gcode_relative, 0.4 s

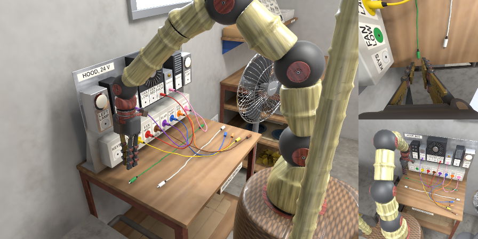R 569 165 96, 0 12 -99, -100 3 1, 19. Camera -63 692 679, 53 -71 -47, -81 -58 -4

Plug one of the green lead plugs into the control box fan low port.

G91 G1 X-1.1 Y-11.9 Z-37.8 A-0.1 B0.0 C0.5 S19.5
